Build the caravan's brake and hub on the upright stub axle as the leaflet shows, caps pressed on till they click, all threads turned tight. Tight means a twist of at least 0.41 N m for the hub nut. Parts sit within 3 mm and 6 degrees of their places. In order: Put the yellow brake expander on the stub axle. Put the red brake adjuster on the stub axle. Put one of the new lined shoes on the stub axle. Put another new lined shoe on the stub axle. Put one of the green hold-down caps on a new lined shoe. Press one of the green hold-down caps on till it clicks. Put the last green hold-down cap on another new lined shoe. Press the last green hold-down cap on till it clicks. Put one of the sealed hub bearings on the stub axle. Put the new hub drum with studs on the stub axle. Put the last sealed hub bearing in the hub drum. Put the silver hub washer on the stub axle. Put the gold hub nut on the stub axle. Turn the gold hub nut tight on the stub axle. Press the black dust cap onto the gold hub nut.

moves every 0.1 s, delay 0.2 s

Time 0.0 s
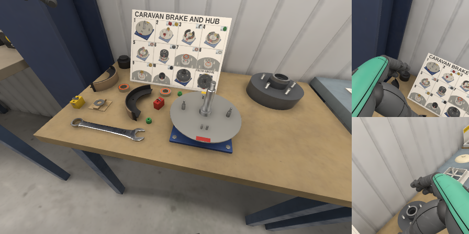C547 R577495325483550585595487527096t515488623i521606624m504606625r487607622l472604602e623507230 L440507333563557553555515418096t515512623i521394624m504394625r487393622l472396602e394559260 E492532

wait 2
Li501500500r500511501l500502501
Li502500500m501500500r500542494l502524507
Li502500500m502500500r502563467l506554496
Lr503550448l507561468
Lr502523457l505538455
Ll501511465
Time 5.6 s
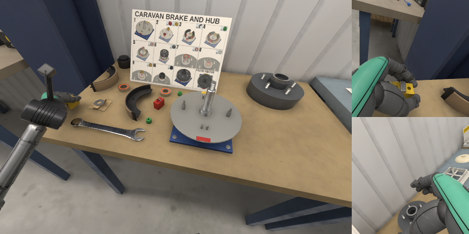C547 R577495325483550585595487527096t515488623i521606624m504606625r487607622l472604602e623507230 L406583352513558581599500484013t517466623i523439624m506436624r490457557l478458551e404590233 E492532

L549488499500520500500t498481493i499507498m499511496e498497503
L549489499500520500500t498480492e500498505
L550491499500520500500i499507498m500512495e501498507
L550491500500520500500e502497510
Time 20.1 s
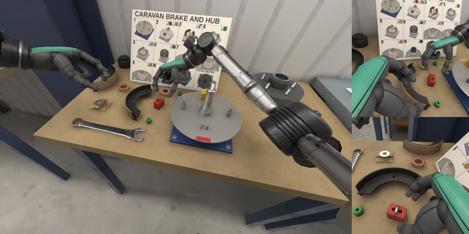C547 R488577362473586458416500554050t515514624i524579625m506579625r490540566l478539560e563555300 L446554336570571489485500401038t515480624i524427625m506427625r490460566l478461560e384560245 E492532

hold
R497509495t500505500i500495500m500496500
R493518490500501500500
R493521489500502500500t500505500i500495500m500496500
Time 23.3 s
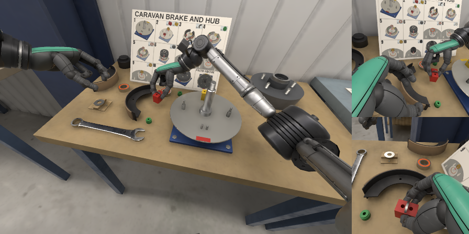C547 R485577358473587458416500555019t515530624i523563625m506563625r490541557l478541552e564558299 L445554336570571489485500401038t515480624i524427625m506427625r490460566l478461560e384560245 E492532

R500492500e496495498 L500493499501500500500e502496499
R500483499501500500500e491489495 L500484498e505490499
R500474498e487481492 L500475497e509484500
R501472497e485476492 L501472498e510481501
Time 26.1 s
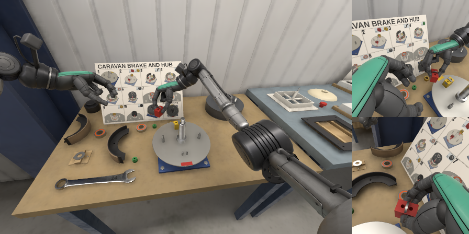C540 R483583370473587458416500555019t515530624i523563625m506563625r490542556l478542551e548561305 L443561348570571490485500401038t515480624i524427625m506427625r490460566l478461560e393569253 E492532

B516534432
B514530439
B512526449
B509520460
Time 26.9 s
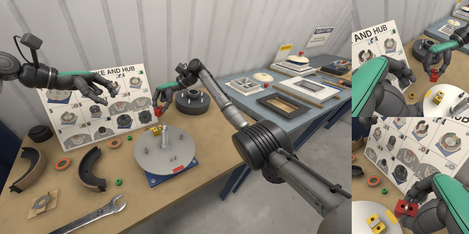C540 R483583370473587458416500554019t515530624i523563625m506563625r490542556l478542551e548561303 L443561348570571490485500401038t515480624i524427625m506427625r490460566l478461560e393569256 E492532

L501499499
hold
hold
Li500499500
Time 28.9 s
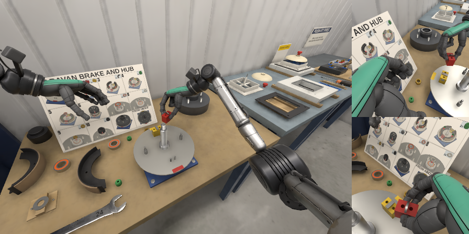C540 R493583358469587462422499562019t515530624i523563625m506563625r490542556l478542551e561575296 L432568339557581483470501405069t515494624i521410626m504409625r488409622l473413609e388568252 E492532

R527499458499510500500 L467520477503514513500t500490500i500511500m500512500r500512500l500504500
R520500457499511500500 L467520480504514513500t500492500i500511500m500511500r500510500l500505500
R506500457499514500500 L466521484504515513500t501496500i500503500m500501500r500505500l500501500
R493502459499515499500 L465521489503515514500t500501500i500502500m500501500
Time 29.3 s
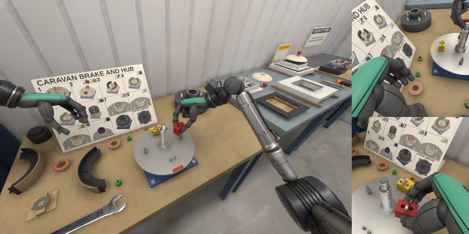C540 R504583341464587466431499572019t515529624i523563625m506563625r490542556l478542551e577586282 L417577329536591478451499413040t515480625i521424626m504425625r487425622l473425609e383566244 E492532

R483504464499515499500 L464521493503514514500t500500499i500502500m500501500r500502500l500501500
R482507473499512500500 L464521497504514513500t501490497i500508498m500505499
R488514484499507500500 L464522499504514513500t500498500i500502500m500503500r500501500
R495516494 L464521501504514514500t500494499i500504499
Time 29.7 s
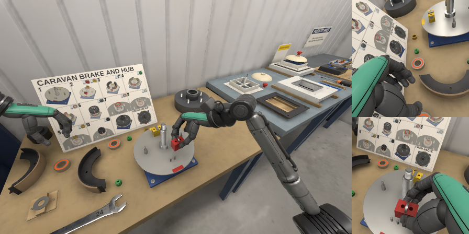C540 R500585324457587474448500585019t515529624i523563625m506563625r490542556l478542551e583593269 L401586324513597478434492425034t515478624i521429626m504428625r488429622l473427609e381564241 E492532

R499510498 L464521501504514514500t499504502i500498501
R500502500500500500500 L466520500504513513500t500503501
R500499500 L470517500503511511500
L478512500502508508500
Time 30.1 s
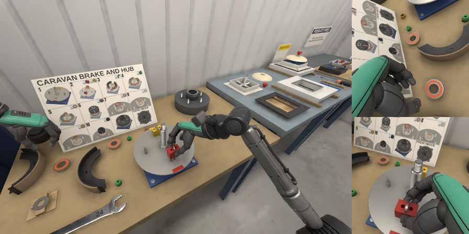C540 R498590322456587475452501587019t515529624i523563625m506563625r490542556l478542551e583596263 L385596324491598482422482440028t515474624i521432625m504430625r488430622l473427609e380563241 E492532

L490506500501504504500
hold
hold
hold
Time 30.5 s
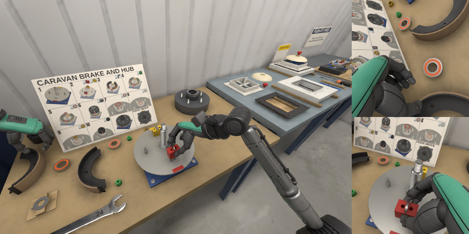C540 R498590322456587475452501588019t515529624i523563625m506563625r490542556l478542551e583596263 L377600325480597486419476447031t515476624i521431626m504430625r488430622l473427609e380562242 E492532

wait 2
R500501500
R500503499500501501500
R500505498
R500505499500501501500
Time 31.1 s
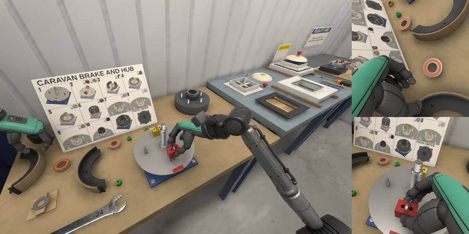C540 R498590322456587475452500588019t515529624i523563625m506563625r490542556l478542551e583596263 L377600325480597486419476447031t515476624i521431626m504430625r488430622l473427609e380562242 E492532

R499505499
R499505499500500501500
R500505499
R501504500
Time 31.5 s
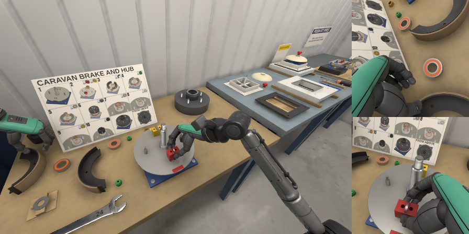C540 R498592321455586476453500588019t515529624i523563625m506563625r490542556l478542551e584597261 L377600325480597486419476447031t515476624i521431626m504430625r488430622l473427609e380562242 E492532

R500504500
R500505500
R500505500
R500505500
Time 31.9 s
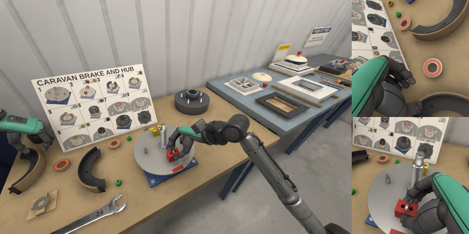C540 R497595321454586476453500588019t515529624i523563625m506563625r490542556l478542551e584597259 L377600325480597486419476447031t515476624i521431626m504430625r488430622l473427609e380562242 E492532

R500505499t502525491i499487496m500489496r500501500
R500505499
hold
R501501500
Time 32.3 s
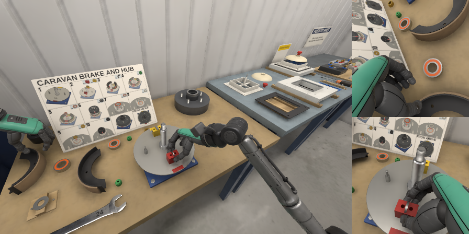C540 R497597321454586476453500588019t514530624i523563625m506563625r490542556l478542551e584597258 L377600325480597486419476447031t515476624i521431626m504430625r488430622l473427609e380562242 E492532

hold
hold
R500500500t503521493i498489497m499490496 L498509498501501500500t500498500i500503500m500501500r500502500l500501500
Rt501509498i499495499m500496499 L495519496501502500500t500494500i500506500m500505500r500505500l500505500
Rt500499500i500501500m500501500 L494522495i500506500r500505500
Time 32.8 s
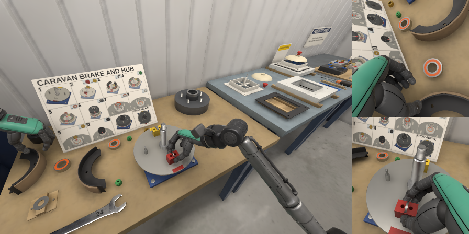C540 R498598321454586476453499588019t514530624i524562625m506564625r490543556l478542551e584597258 L377600325480597487419476447031t515476624i521431626m504430625r488430622l473427609e380562241 E492532

L495520496500501500500t500495500i500504500m500505500r500505500l500505500
R500500500501500501500t500499500i500502500m500502500 L496517498t500498499i500503499m500501500l500504500
Rt500499500i500502500m500502500 L497515498t501490497i500506498m500502499r500502500
R500499500500500500500t500496500i500505500m500504500 L498509499t500499500i500502500m500501500
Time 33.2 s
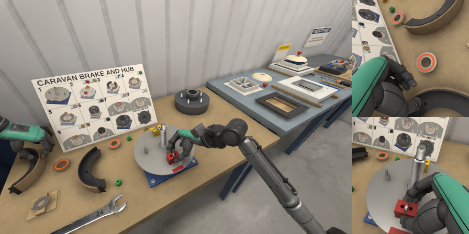C540 R498598321454586476453500588022t514527624i524564626m506565625r490543556l478542551e584597258 L375608323480597487418476448020t515471624i521437626m504435625r488435622l472432609e380564239 E492532

Rt500492500i500508500m500507500r500500503l500499501 Lt500492498i500504499m500503499
Rt501494500r500499504l501498505 L500500500t501487496i499507498m500504499
Rm500504500r500498507 Lt499502501i500500501m500501500r500503500l500503500
Ri499502500l501498504 Lt499507502i500496501m500503501r500505500l500505500
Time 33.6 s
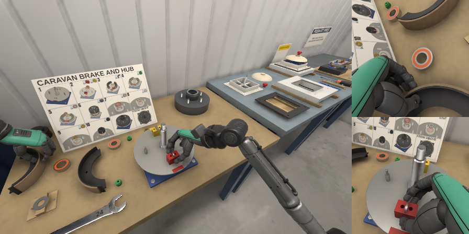C540 R498598321454586476453499588034t514522624i524571626m506571625r490543558l478541551e585598258 L374613323480597487418476449009t516463623i521442624m504438624r488437622l472435609e381565239 E492532

Rr500500503l500499504 Lr500505500l500506500
Rr500500502l500500504 Lt500504501i500498500m500504501r500505500l500506500
Rr500500502 Lm500505500r500505500l500506500
Li500499500m500505500r500506500l500505500
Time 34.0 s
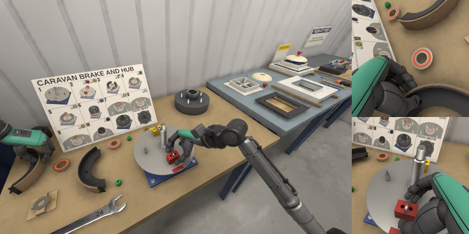C540 R497598321454585476453499588038t515520624i524573626m506573625r490541563l479539557e584598258 L374613322480597488418476448012t515467624i521440625m504441625r488441622l472440609e380565239 E492532

Rr500499501 Lt500498500i500501500m500501499r500502500l501501500
Rr500499501 Lt501488497i500505499m500502498
Lt502479493i500510497m500504497
Lt503476490i499512495m500507497r500501500
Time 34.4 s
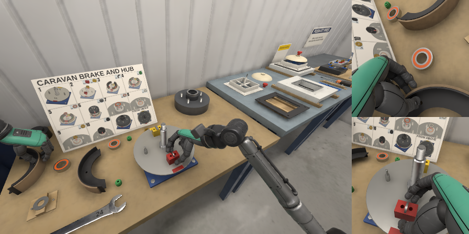C540 R497598321454585476453499588039t515520624i523574626m506573625r490541565l478539560e584598258 L374613322480597487418476449011t515468624i521439625m504444625r488447622l472445609e380565239 E492532

Lt502481492i499509496l500501500
Lm500508497
Li500509497
Lt502481492i500510497m501508497r500501500l500501500
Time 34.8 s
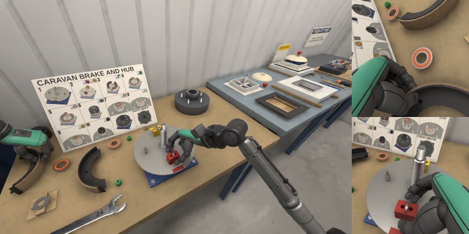C540 R497598321454585476453499588039t515520624i523574626m506573625r490540566l478539560e585598258 L374613322480597488418476449001t515460623i520444624m504445625r488447622l473445609e381565239 E492532

hold
hold
hold
R507487503 L502484500
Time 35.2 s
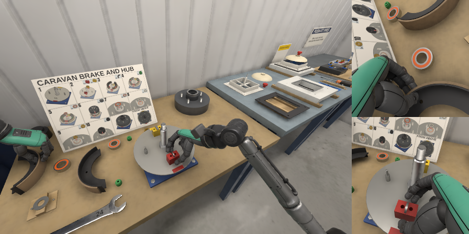C540 R497597321454585476453499588039t515520624i523574626m506573625r490540566l478539560e585598258 L374613322480597488418476448001t516461623i521444624m504446625r488448622l473446609e381565239 E492532

R515475506 L507470500500501500500
R526472509499501501500 L521464501501501500500
R536478509498501503500 L538467502t500479492i499511496m500509496r500501500l500501500e497494500
R545487509498501504500 L547471503500500499500
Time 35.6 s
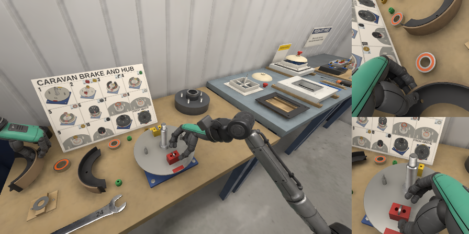C540 R503590324453585476453499588039t515520624i523574626m506573625r490540566l478539560e587595260 L378603323480597488417477449001t516461623i521444624m504446625r488448622l473446609e380563239 E492532

R550493508497501505500 L550474503501500498500
R552496508497501506500e514496483 L550476503501501497500
R552497508497501506500e511496485 L549476503
R552497508497501506500e510495489 L550476503500500498500
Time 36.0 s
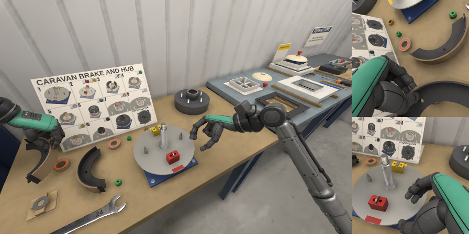C540 R520585327448581474455499589039t515520624i523574626m506573625r490540566l478539560e593593257 L396593324482598490417479449001t516461624i520443625m503446625r488449622l473447609e380562240 E492532

R552497509497501505500e509494494 L550476503501500498500
R552497509497501505500e508494497 L550476503501501498500
R550496508497500505500e508494500 L549476503500501498500
R543497506497500504500 L549476503500501498500
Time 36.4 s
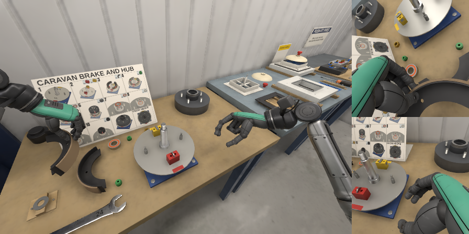C540 R542584331441576472456499590039t515520624i523574626m506573625r490540566l478539560e598591252 L417584326484598491416482449001t516461624i520443625m503446625r488449622l473447609e383564246 E492532

R533498505498501503500 L549476503501500498500t499480491i500512495
R518498503499501502500 L549476502501500498500
L549476502
L549476502501501498500
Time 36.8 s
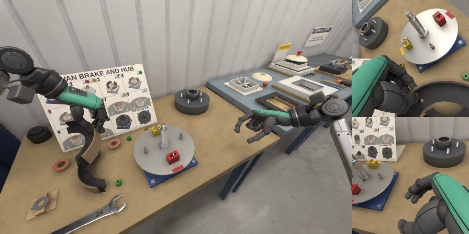C540 R559582334436571470457500590039t515520624i523574626m506573625r490540566l478539560e600589252 L438574327487599492415485450001t516461624i520444625m503446625r488449622l473447609e389564257 E492532

L550476503
L550476503501501498500
L549476503
L549476502501500498500
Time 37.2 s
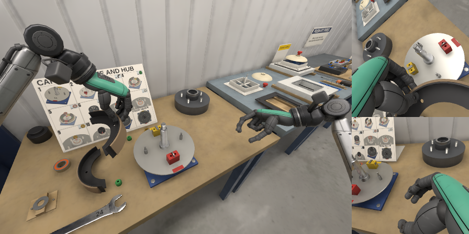C540 R559582334436571470457500590039t515520624i523574626m506573625r490540566l478539560e601588252 L459564329489599493414487450001t516461624i520444625m503446625r488449622l473447609e399562269 E492532

L549477503501500498500
L550483506501501498500
L550493510501501497500t498480491m501510495
R501500500 L546509515502501497500
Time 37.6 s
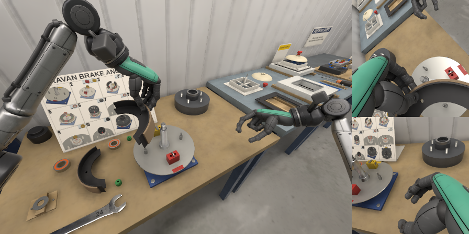C540 R559582334436571470457500590039t515520624i523574626m506573625r490540566l478539560e601588252 L483555331492600495413490451001t516461624i520444625m503446625r488449622l473447609e415555283 E492532

L540523520502500497500e520501506
L533533523502500497500e512502503
L527537523502501497500e512507501
L523539522502501497500e515512500
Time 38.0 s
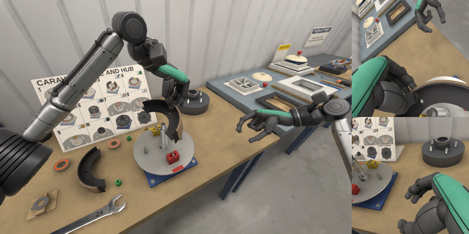C540 R559582334436571470457500590039t515520624i523574626m506573625r490540566l478539560e601588252 L501563339496600497413495452001t515461624i520444625m503446625r488449622l473447609e425555286 E492532

L521537519e515513499
L513533512501500498500e509512497
L505527506e502512496
L500515502
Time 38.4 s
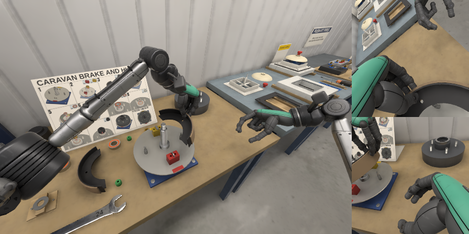C540 R559582334436571470457500590039t515520624i523574626m506573625r490540566l478539560e601588252 L510577347498600498412497453001t515461624i520444624m503446625r488449622l473447609e430558286 E492532

R499500499
hold
hold
Lt497480491
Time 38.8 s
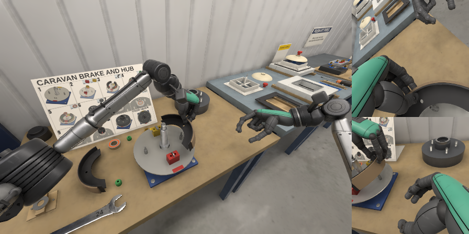C540 R559582334436571470457500590039t515520624i523574626m506573625r490540566l478539560e601588252 L510583348499600498412499452001t515461624i520444624m503446625r488449622l473447609e431562285 E492532

hold
L499498499
hold
L500498499
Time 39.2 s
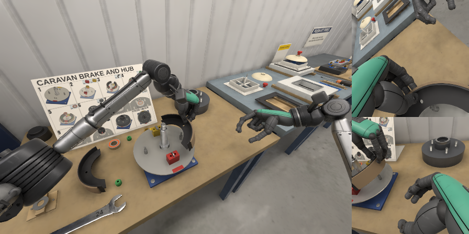C540 R559582334436571470457500590039t515520624i523574626m506573625r490540566l478539560e601588252 L510583348499600499412499452001t515461624i520444624m503446625r488449622l473447609e430562285 E492532

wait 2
L500499499500501501500
L500501499500502501500
L500503499500502502500
L500505499500502502500
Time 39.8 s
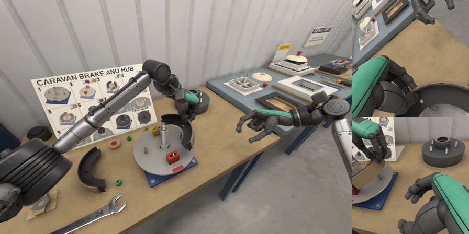C540 R559582334436571470457500590039t515520624i523574626m506573625r490540566l478539560e601588252 L510583347499600499412498453001t514461624i520444624m503446625r488449622l473447609e430562285 E492532

L500504499500503502500
L500504499500503502500
L500504499500503502500
L500504499501503501500
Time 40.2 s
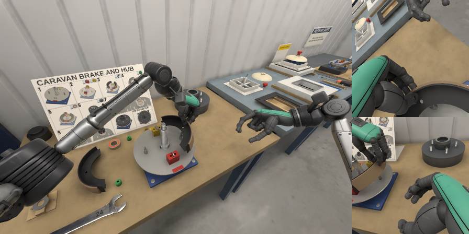C540 R559582334436571470457500590039t515520624i523574626m506573625r490540566l478539560e601588252 L510585347496600499410496457001t514461624i520444624m503446625r488449622l473447609e431562285 E492532

L499504499500503501500
L499504499500502501500i500510496m502511494
L500504499500501501500
L500504499
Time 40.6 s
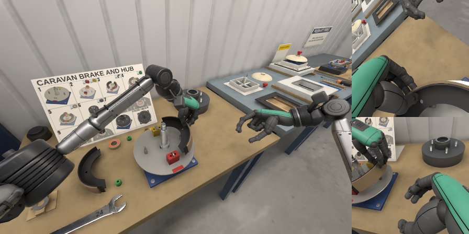C540 R559582334436571470457500590039t515520624i523574626m506573625r490540566l478539560e601588252 L510587347495600499408495461001t514461624i520444624m503446625r488449622l473447609e431562285 E492532

L500504499
L499504499
L499503499499500502500
L499501499499500503500
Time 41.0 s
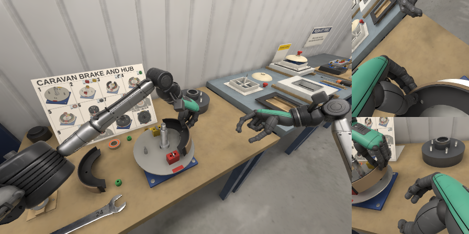C540 R559582334436571470457500590039t515520624i523574626m506573625r490540566l478539560e601588252 L510590347494600499408494461001t514461624i520445624m505446625r488449622l473447609e431563285 E492532

L500501499499500503500
L499502499498500503500
L499503499
L500503500
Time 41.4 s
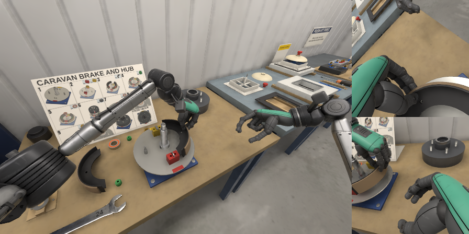C540 R559582334436571470457500590039t515520624i523574626m506573625r490540566l478539560e601588252 L509591346491600498408491461001t514461624i520445624m505446625r488449622l473447609e432563285 E492532

L500504500500500501500
L500504500499500503500
L501504499498500504500
L501505500498500504500r501504498
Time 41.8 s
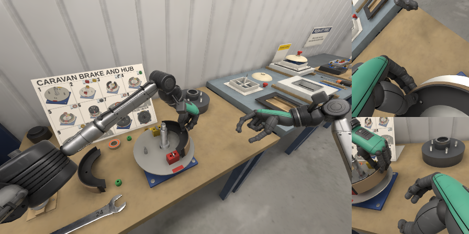C540 R559582334436571470457500590039t515520624i523574626m506573625r490540566l478539560e601588252 L509593346488599496409488461001t514461624i520445624m505446625r487449622l473447609e433563286 E492532

L500505500498500504500
L500504500498500505500
L500503500498500504500
L500501500t499480491r500501500
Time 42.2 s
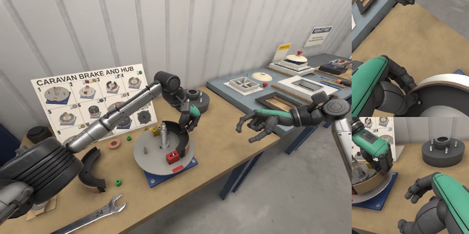C540 R559582334436571470457500590039t515520624i523574626m506573625r490540566l478539560e601588252 L510595347483598494409482462000t514461623i520444624m505446625r488450622l473447609e436562286 E492532

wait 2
L500500499t499489496i500505498m500506497
Lt499500500i500501500m500501500r500500499
Lt500501500i500499500m500499500r500499500l500499500
Lt500502500i500498500m500498500r500498500l500498500
Lt500502500i500498500m500498500r500497500l500497500
Lt500503500i500497500m500497500r500497500l500496500
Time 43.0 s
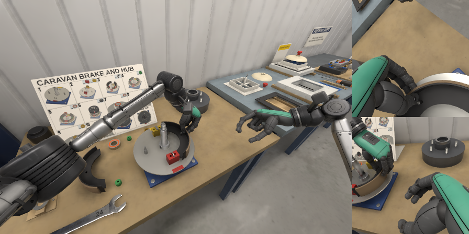C540 R559582334436571470457500590039t515520624i523574626m506573625r490540566l478539560e601588252 L510596347481598492410479462003t515462624i520443625m505445626r488450621l473447609e438561287 E492532

Lt499506500i500496500m500496500r500496500l500496500
Lt499507501i500497500
Lt499508501i500501500
Lt499508501
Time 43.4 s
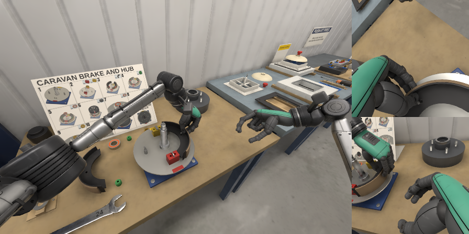C540 R559582334436571470457500590039t515520624i523574626m506573625r490540566l478539560e601588252 L510596347480598492410479462007t515462623i520439625m505441625r488446621l473442609e438561287 E492532

L500492500t499509502
L503477501
L496468504501500499500t500514502i500494501m500493500r500490500l500490500
L481468507502500496500t501509501i501490501m499490500l500489500
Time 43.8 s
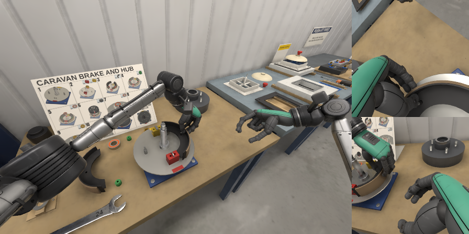C540 R559582334436571470457500590039t515520624i523574626m506573625r490540566l478539560e600588252 L510595347480598492410479462011t514466623i520441625m505440625r488445621l472442609e438560287 E492532

L464475509503500493500t501504500r500490500
L453482510504500491500r500492500l500494500
L448487509505500491500t500498500
L447489507505501491500t500499500i500499500e459507485
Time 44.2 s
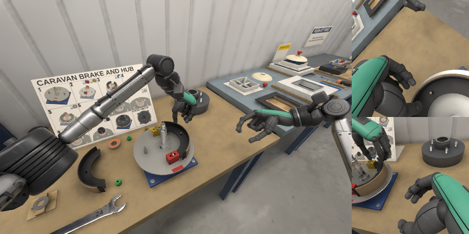C540 R559582334436571470457500590039t515520624i523574626m506573625r490540566l478539560e600588252 L503583349486599495409485462031t515478625i521432626m504431625r488435621l472431610e432557288 E492532

L447492502504501491500
L447497495503500491500
L449503486503500493500
L452509478503500494500
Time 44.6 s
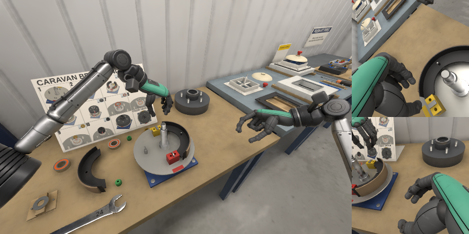C540 R559582334436571470457500590039t515520624i523574626m506573625r490540566l478539560e601588252 L481578352499600502408500462031t515476625i521430626m504430625r488429621l472428610e415561281 E492532

L456513473502500495500
L458515471501500496500
L458516470501500496500
L458516470502501496500
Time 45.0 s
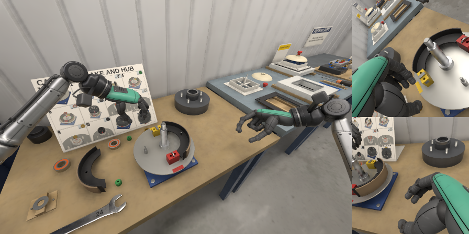C540 R559582334436571470457500590039t515520624i523574626m506573625r490540566l478539560e601588252 L461581344509599507408511462031t515476625i521430626m504430625r488429621l472428610e399568266 E492532

L458516470502501496500
L458516469501500496500
L458516469501500496500e477490451
L459516470502500496500
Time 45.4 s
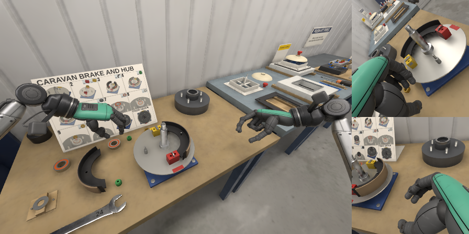C540 R559582334436571470457500590039t515520624i523574626m506573625r490540566l478539560e601588252 L443588331515598511409518463031t515476625i521430626m504430625r488429621l472428610e387571246 E492532

L458516470502500495500
L458516470501500495500
L462515473501500496500
L468513477501501497500
